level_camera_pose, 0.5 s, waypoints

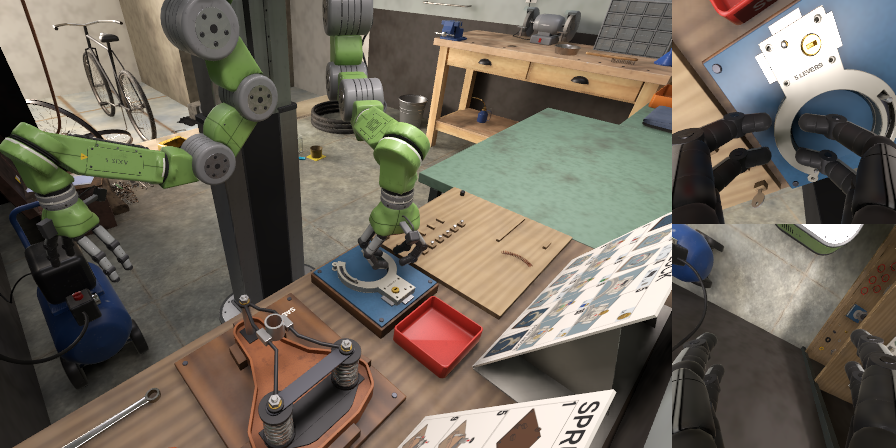R -502 520 584, 0 100 0, 96 0 -28, 126, tips 18 -74 147, 18 74 147, -18 74 147, -18 -74 147. L 120 515 593, 2 100 2, -97 3 -23, 23, tips 19 20 131, 18 -19 131, -18 -19 131, -18 19 131. Base. Camera 1365, 1 58 82, 100 -1 0
R374630396500600500596500472126t500500500i500500500m500500500r500500500 L530629398502600502403503477023t500500500i500500500m500500500r500500500 B500500500

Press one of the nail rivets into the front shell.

L546627416501600501409501458022m500500501
